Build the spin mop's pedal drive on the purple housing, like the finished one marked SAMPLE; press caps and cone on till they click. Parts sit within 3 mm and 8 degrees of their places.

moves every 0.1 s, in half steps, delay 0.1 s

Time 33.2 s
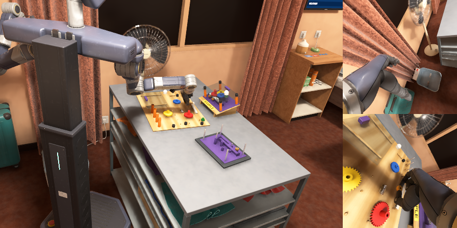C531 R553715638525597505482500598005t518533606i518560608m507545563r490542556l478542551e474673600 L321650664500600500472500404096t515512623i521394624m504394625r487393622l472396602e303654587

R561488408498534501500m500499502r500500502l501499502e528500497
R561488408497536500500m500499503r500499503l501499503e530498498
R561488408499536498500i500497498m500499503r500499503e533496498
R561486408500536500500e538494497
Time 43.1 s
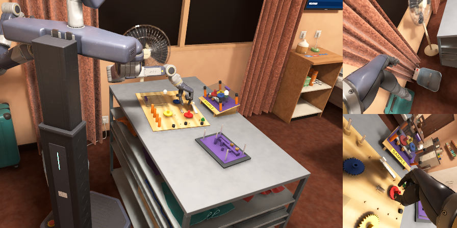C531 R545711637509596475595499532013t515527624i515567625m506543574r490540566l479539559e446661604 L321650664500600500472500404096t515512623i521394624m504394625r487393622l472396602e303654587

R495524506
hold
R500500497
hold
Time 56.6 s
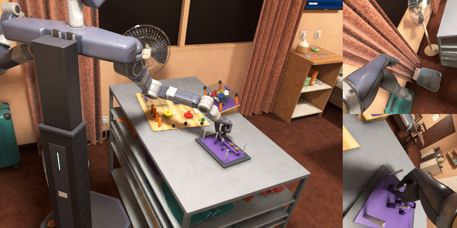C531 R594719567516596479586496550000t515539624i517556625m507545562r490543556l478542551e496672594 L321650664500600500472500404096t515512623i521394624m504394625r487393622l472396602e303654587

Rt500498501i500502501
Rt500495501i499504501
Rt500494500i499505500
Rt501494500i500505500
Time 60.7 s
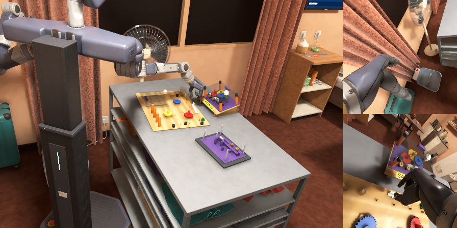C531 R564713662500600500599500514009t515530624i515564626m506543574r490540566l479539559e474654613 L321650664500600500472500404096t515512623i521394624m504394625r487393622l472396602e303654587

hold
hold
hold
R502500496
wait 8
R498522497500496500500
R496544495500492500500
R496546495
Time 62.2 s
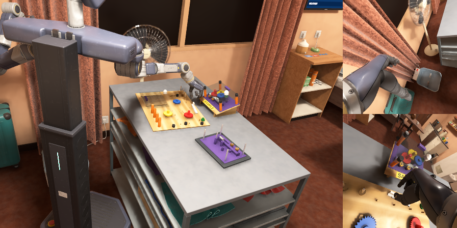C531 R564717662500600500599500516009t515530624i515564626m506543574r490540566l479539559e475656611 L321650664500600500472500404096t515512623i521394624m504394625r487393622l472396602e303654587

R498532497502498499500
R500516497
R500506497
hold
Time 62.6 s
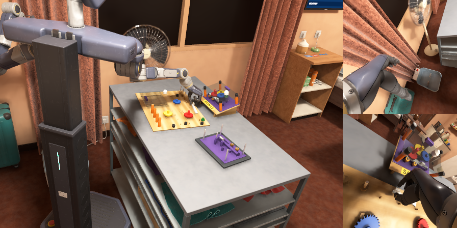C531 R564723662500600500598500518009t515530624i515564626m506543574r490540566l479539559e475659610 L321650664500600500472500404096t515512623i521394624m504394625r487393622l472396602e303654587

hold
Rt500503500i501495500
Rt500504500i501494500
Ri501494500
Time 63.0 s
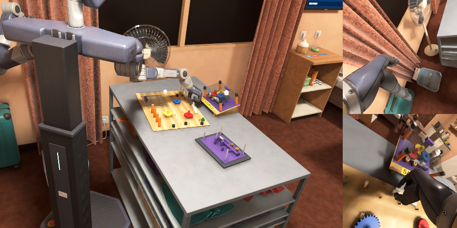C531 R564723662500600500598500518005t515532624i516560626m506543574r490540566l479539559e475659610 L321650664500600500472500404096t515512623i521394624m504394625r487393622l472396602e303654587

Rt500503501i500494500
Rt500503501i500494500
Rt500504500i501494499
Rt500506499i501495499
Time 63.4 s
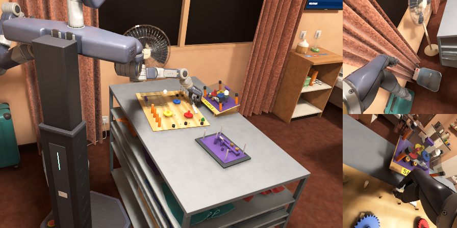C531 R564723662500600500598500518000t515535625i516555626m506543574r490540566l479539559e475659610 L321650664500600500472500404096t515512623i521394624m504394625r487393622l472396602e303654587

Rt500505498i501495498m500500499
Rt500509497i501491497m500500498r500500498l500500498
Rt501513496i502487495m500500497r500500497
Rm500500497r500500497l501500497
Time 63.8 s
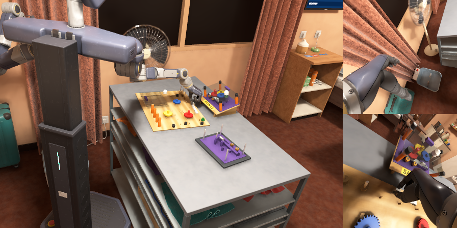C531 R564723662500600500598500518000t515536624i516553626m506543573r490540564l479539558e475659610 L321650664500600500472500404096t515512623i521394624m504394625r487393622l472396602e303654587

Rm500500497r500500497
Rm500500497r500500497l501501498
Rm500500497r500500497l500500498
hold
R500494497m500500497r500501497l500500498
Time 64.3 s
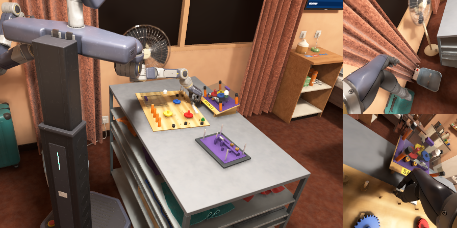C531 R564723662500600500598500518000t515537625i516553626m506543568r490540560l479539554e475659610 L321650664500600500472500404096t515512623i521394624m504394625r487393622l472396602e303654587

R502470496
R503446490t502512496m500500497l500501498
R513438463500496500500m500500497r499501498e481474514
R521446435500494500500e479476513
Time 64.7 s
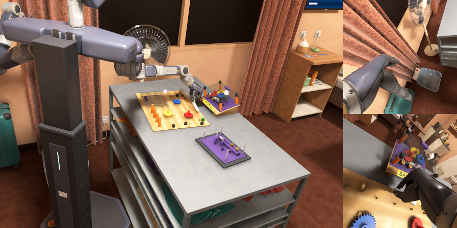C531 R565714658500600500598500519000t515537625i516553626m506544564r490541557l479540552e472655612 L321650664500600500472500404096t515512623i521394624m504394625r487393622l472396602e303654587

R532460415500492500500m500501498r500501499l500501499
R535472405499490498500
R537480401497490500500
R537482401497490500500
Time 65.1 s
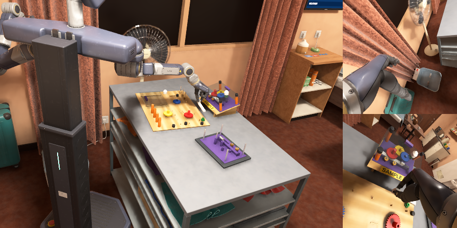C531 R572707639501600500597499526000t515537625i516553626m506545563r490542556l478541551e471654613 L321650664500600500472500404096t515512623i521394624m504394625r487393622l472396602e303654587

R537480401500490500500e527498500
R535478402500490500500e532498499
R535478402499492498500e539500496
R535480402499492498500e547504493
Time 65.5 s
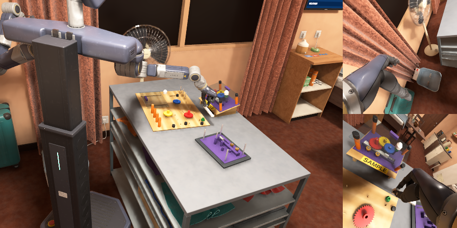C531 R580702616502600500594498533000t515537625i516553626m506545563r490542556l478541551e478654612 L321650664500600500472500404096t515512623i521394624m504394625r487393622l472396602e303654587

R535482402500490500500e555504490
R535484402500490500500e561504485
R535490402499490498500e565504480
R535498400499490498500e567506473
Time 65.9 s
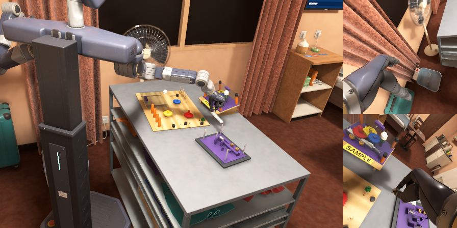C531 R587699597503600499592498539000t515537625i516553626m506545563r490542556l478541551e491655609 L321650664500600500472500404096t515512623i521394624m504394625r487393622l472396602e303654587

R535502400500490500500e571506468
R534506401500490500500e572506462
R535516402499492498500e568510455
R535524405500492497500e565510450
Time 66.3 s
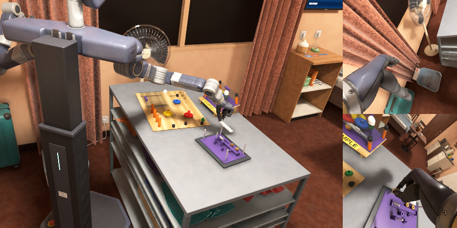C531 R594701576503600499589497545000t515537625i516553626m506545563r490542556l478541551e506656601 L321650664500600500472500404096t515512623i521394624m504394625r487393622l472396602e303654587

R529536414502492499500e557512449
R523544426500494500500e545516450
R516546454499496498500e524516465
R507540480
